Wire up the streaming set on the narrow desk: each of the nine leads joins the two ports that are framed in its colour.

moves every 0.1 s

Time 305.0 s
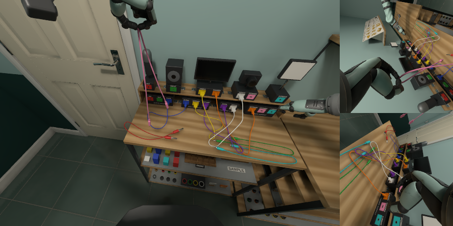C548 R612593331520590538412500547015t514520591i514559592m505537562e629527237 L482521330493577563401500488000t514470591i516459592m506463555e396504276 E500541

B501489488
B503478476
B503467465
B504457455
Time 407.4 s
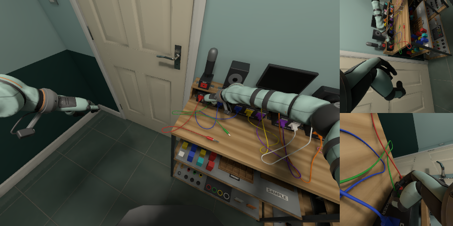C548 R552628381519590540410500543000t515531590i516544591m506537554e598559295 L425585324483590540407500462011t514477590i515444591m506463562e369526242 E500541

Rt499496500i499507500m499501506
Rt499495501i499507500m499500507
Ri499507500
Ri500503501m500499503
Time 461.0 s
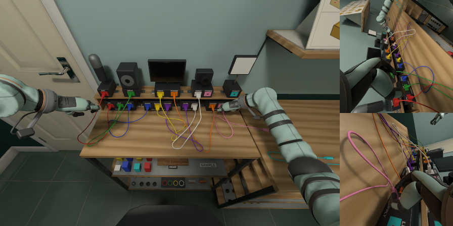C548 R569628366499590544400498500003t515527591i515549591m505538553e598596278 L425585324483590541407500462011t514477590i515444591m506463562e369526242 E500541

hold
hold
hold
hold
R501498499
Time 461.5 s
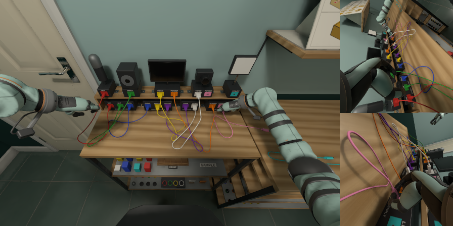C548 R569628366499590544400498500003t515527591i515548591m505538553e598596278 L425585324483590541407500462011t514477590i515444591m506463562e369526242 E500541

hold
R501498499
hold
hold
R500498501500499499500
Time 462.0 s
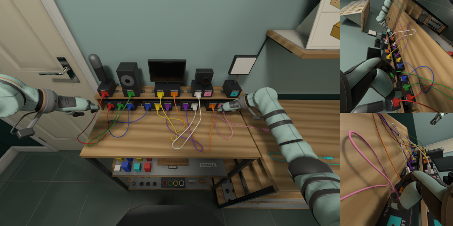C548 R569628366499590544400498500003t515527591i515548591m505538553e598596278 L425585324483590541407500462011t514477590i515444591m506463562e369526242 E500541

R500497503500497499500t501506498
R499498504i501495497
R499498504500499499500
R500498503
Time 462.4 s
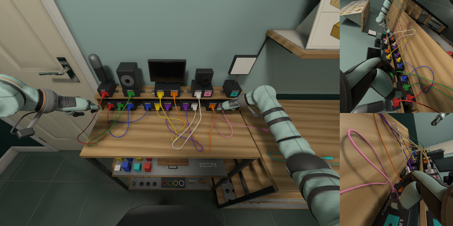C548 R569627368498590544400500497003t515527591i515549591m505538553e597594280 L425585324483590541407500462011t514477590i515444591m506463562e369526242 E500541

R501498503
R500498503
R500498502
hold
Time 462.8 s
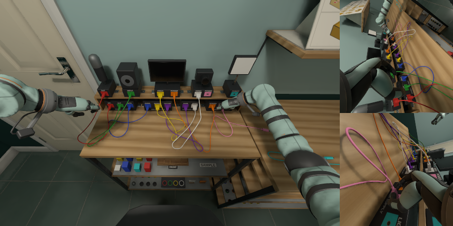C548 R569627369499590544400500497003t516527591i515549591m505538553e596594282 L425585324483590541407500462011t514477590i515444591m506463562e369526243 E500541

Rt500508497i501493497
Rt500509496i502492496
Rt500510495i502491495
Rt500511495i502490495
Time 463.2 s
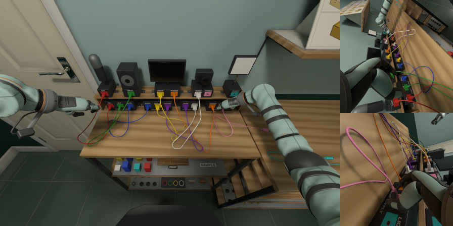C548 R569627369499590544400500497003t516527591i516549591m505538553e596594282 L425585325483590541407500462011t514477590i515444591m506463562e369526243 E500541

R500499500t500512494i501489494
Rt500513493i501488493
hold
hold
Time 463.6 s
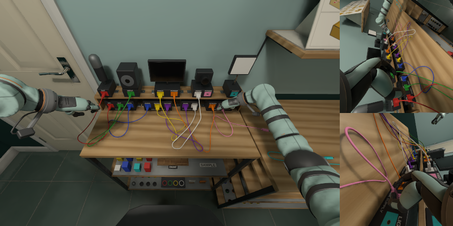C548 R569627370499590544400500497003t515527591i518548592m505538553e596594282 L425585325483590541407500462011t514477590i515444591m506463562e369526243 E500541

hold
hold
hold
hold
hold
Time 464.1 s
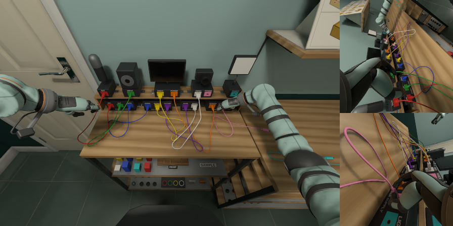C548 R569627370499590544400500497003t515527590i519548592m505538553e596594282 L425585324483590541407500462011t514477590i515444591m506463562e369526243 E500541

Rt503519489i500483488m500500501
R499498500t504526482i502478481
hold
Rt505527481i505477480
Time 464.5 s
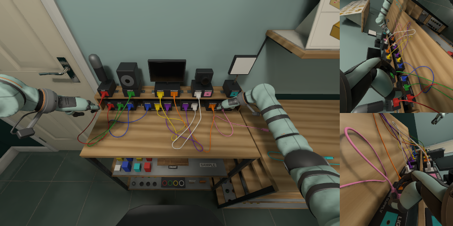C548 R569627370499590544400500497003t515527591i516548592m505538553e596593282 L425585325483590541407500462011t514477590i515444591m506463562e369526243 E500541

R500499502500498500500m500500499
R501499503500496500500t504527480
R501499504500496500500
R501500505500496501500
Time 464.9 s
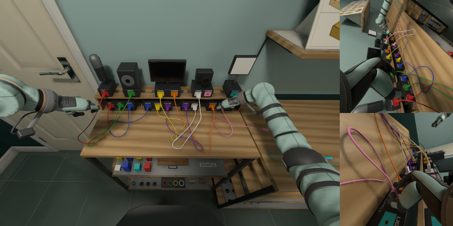C548 R569627371497590544400500493003t517528591i515548592m505538553e595592285 L425585325483590541407500462011t514477590i515444591m506463562e369526243 E500541

R501500506500496501500
R501499505500497500500
R501499505500497500500
R501499506500496500500
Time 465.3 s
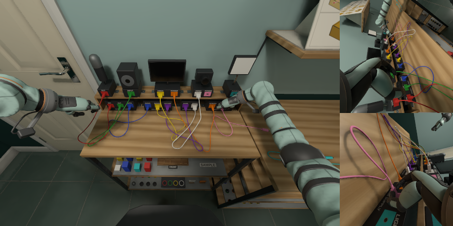C548 R569627372494590543401500487002t519528591i515549592m505538553e593590287 L425585325483590541407500462011t514477590i515444591m506463562e369526244 E500541

R501499507
R501499507
hold
R501499503
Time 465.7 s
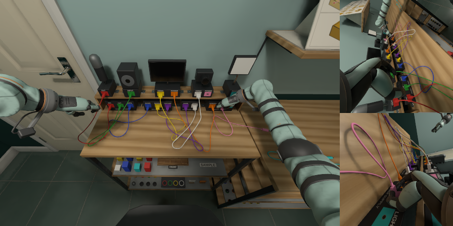C548 R569627373493590543401500485002t520528591i515549592m505538553e592588289 L425585325483590541407500462011t514477590i515444591m506463562e369526244 E500541

hold
hold
hold
R501499500
R501499498
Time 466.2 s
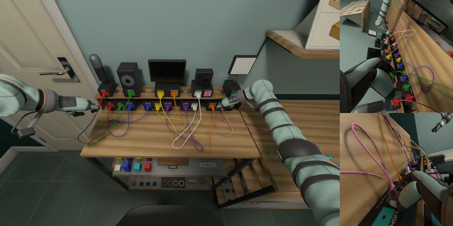C548 R569627373494590543401500485002t520528591i515549592m505538553e592589289 L425585325483590541407500462011t514477590i515444591m506463562e369526244 E500541

R501499497
R500499496t499521486i504481486
Rt499508496i501492496
Rt501500500i500501500
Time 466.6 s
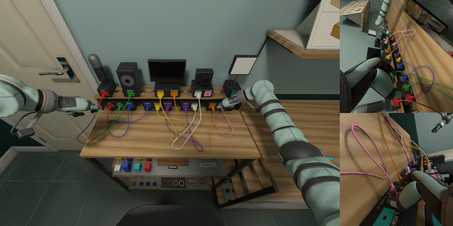C548 R569627372493590543401500485002t519528591i515549592m505538553e592589287 L425585324483590540407500462011t514477590i515444591m506463562e369526242 E500541

Rt501499500
Rt501498500i500502500
Rt501497499i500502499
Rt499494499i499506499m500500502
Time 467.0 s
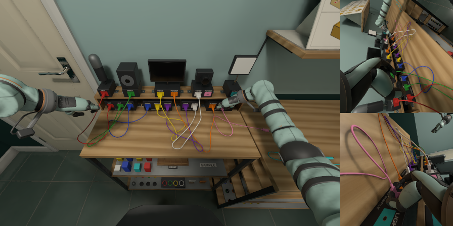C548 R569627372493590543401500485006t520526591i515551592m505538553e592590287 L425585324483590541407500462011t514477590i515444591m506463562e369526242 E500541

Rt497494499m500499505
Rt496497500m500498506
Rt496500500m500499506
R501497497m500500505
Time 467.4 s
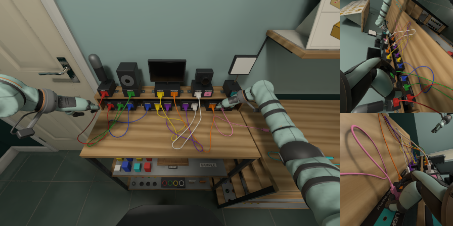C548 R569627372493590543401500485012t516521591i514556591m505536558e592590287 L425585324483590541407500462011t514477590i515444591m506463562e369526242 E500541

R501492490t498501500
R502485481
R502476472m500500501
R504471467500501500500i500501500
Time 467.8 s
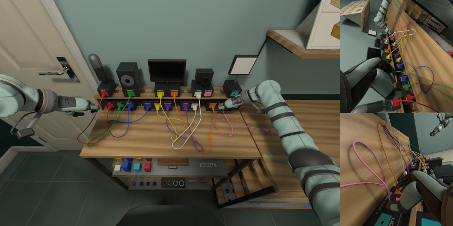C548 R569621364494590543401500485011t515522591i514556591m505536562e599592280 L425585324483590541407500462011t514477590i515444591m506463562e369526242 E500541

R512475470500507500500
R520481478499513501500
R521488485499519501500
R519494490500524501500e511506477
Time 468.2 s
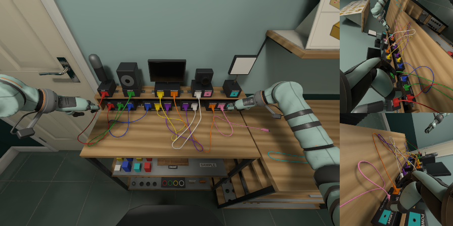C548 R577613355502590543400500504012t515522591i514557591m505536562e610592269 L425585325483590541407500462011t514477590i515444591m506463562e369526243 E500541

R519496492500525500500e508507479
R519496493500525500500
R519497493500526500500
R519497493500526500500
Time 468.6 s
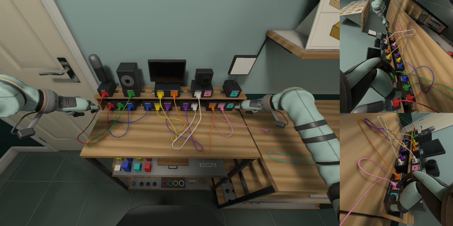C548 R585613352518590539409500542012t515522591i514557591m505536562e614594260 L425585325483590541407500462011t514477590i515444591m506463562e369526243 E500541

R519498493500525500500
R519498493500525500500e502505489
R519498494500525500500
R519499494500526499500
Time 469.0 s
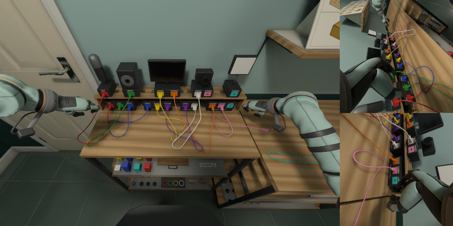C548 R594612349531590530432500573012t515522591i514557591m505536562e616595255 L425585325483590541407500462011t514477590i515444591m506463562e369526243 E500541

R519500493500526499500
R519500493500525500500
R519500494501525500500e494507501
R519500494500526499500e492508503
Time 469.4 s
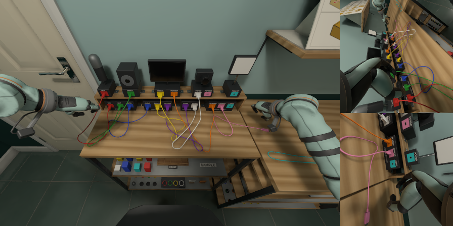C548 R603613347540590516464499593012t515522591i514557591m505536562e615597253 L425585325483590541407500462011t514477590i515444591m506463562e369526243 E500541

R520501494500526499500e492507505
R519502494500526500500
R519503495500525500500
R518504495500524499500
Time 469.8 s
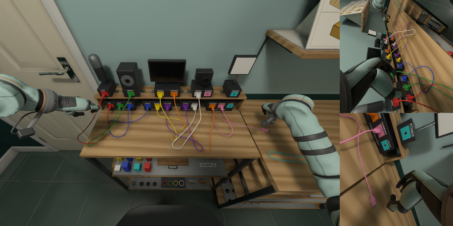C548 R612614344543590499503500600012t515522591i514557591m505536562e612600255 L425585325483590541407500462011t514477590i515444591m506463562e369526243 E500541

R517506494500521499500
R515508495500517500500
R513515496500509500500
R511521496
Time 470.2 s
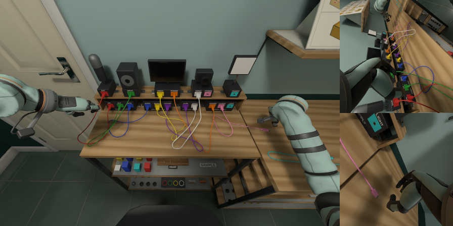C548 R618618342542590489526500596012t515522591i514557591m505536562e609603256 L425585325483590541407500462011t514477590i515444591m506463562e369526243 E500541

R507519496
R502514498500500500500
R500507499
R499502499
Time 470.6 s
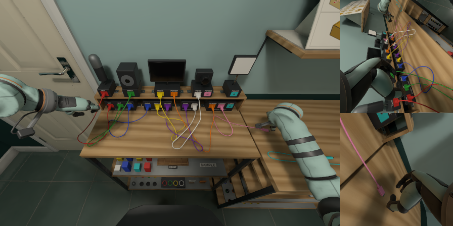C548 R620626341542590488527500596012t515522591i514557591m505536562e609604253 L425585325483590541407500462011t514477590i515444591m506463562e368526243 E500541

hold
hold
hold
R498508500
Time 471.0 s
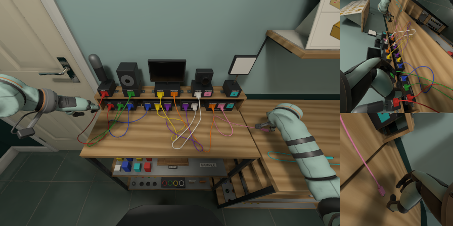C548 R620626341542590488527500596012t515522591i514557591m505536562e609604253 L425585325483590541407500462011t514477590i515444591m506463562e369526243 E500541

R496517502
R496520502
R497519501
R499515500
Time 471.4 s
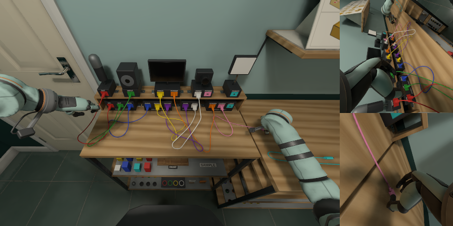C548 R619636342542590488527500596012t515522591i514557591m505536562e607606253 L425585325483590541407500462011t514477590i515444591m506463562e369526243 E500541

R500509499
R500503499
R500501499500500500500
Rt500499500
Rt500502500i500498500
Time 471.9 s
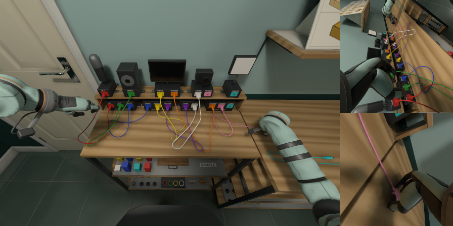C548 R619637342542590488527500596011t514523590i514557591m505536562e607606253 L425585325483590541407500462011t514477590i515444591m506463562e369526243 E500541

Rt501505500i501496500
hold
Ri501496501
Ri500496501
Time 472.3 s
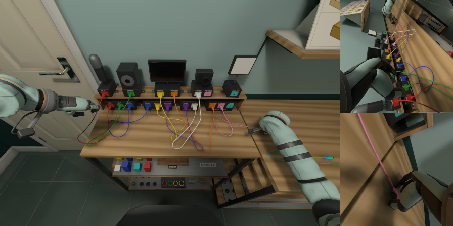C548 R619637343542590489527500596006t514527590i515554591m505536562e607606253 L425585325483590541407500462011t514477590i515444591m506463562e369526243 E500541

Ri500496501
Rt500501500i500496500
Rt500502500i500495500
Rt500498500i500500501
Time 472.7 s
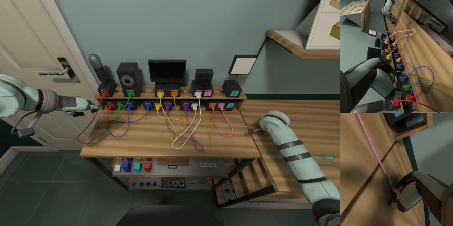C548 R619637343542590489527499596003t515528590i515551591m505536562e607606253 L425585325483590541407500462011t514477590i515444591m506463562e369526243 E500541

Rt500500499i500498499
Rt501503498i501496498m500500498
Rt501505498i501495498m500500497
hold
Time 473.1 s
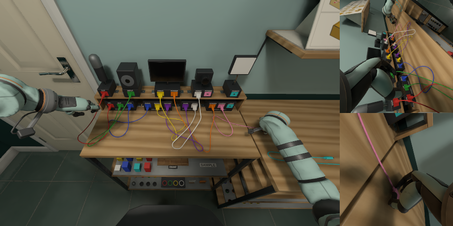C548 R619637342542590488527500596003t515528589i515550590m506536560e607606253 L425585325483590541407500462011t514477590i515444591m506463562e369526243 E500541

Rt501505498i501495498m500500497
Rm500500497
hold
Rm500500497
R500498498t501506498i501493498
R500491498t501508497i501492497m500500498
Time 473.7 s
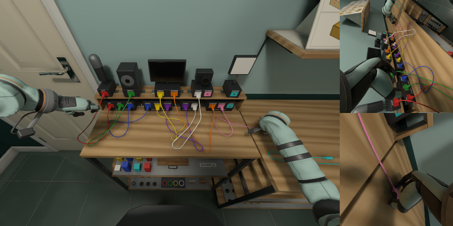C548 R619637342542590488527500596003t515528589i516550590m506537556e607606252 L425585325483590541407500462011t514477590i515444591m506463562e369526243 E500541

R499481497t500507497i501493497m500500498
R493474489500497500500t500505498i501496498m500501498
R485473479500493500500t500504499e508498485
R477478468500485500500
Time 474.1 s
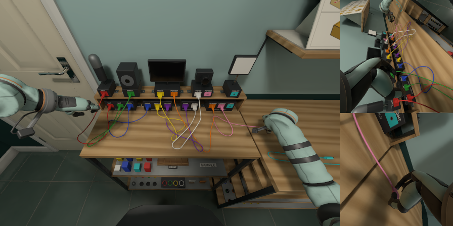C548 R616628338543590491522500597003t515528590i516550591m506537553e609606249 L425585325483590540407500462011t514477590i515444591m506463562e369526242 E500541

R470485460500478500500t501506498i501495498
R464489459500476500500t501507497i501494497
R458491463499475500500i501493497
R454491470499474501500t501508496i501492496
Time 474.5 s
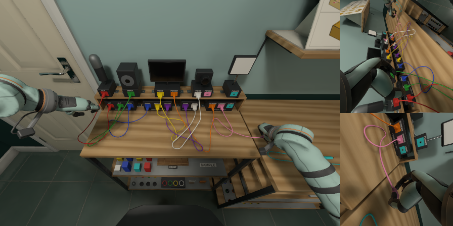C548 R600623322544590506488499599003t515528590i516550591m506537553e614604233 L425585325483590541407500462011t514477590i515444591m506463562e368526243 E500541

R451491476499474501500t501509495i501491495
R448489482500475501500
R448487488500475501500t501510495i502490495
R448484494500474501500i502490495
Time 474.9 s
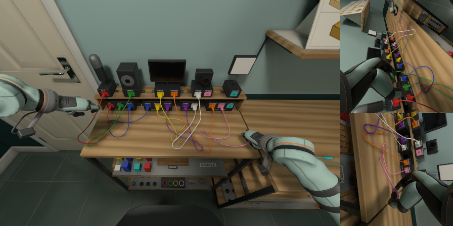C548 R579618315539590522452499588003t515528590i516549591m506537553e617601231 L425585325483590541407500462011t514477590i515444591m506463562e369526243 E500541

R449481500499474501500
R451479509499474501500
R455478518500474501500e494493548
R463478529500474501500e491491549
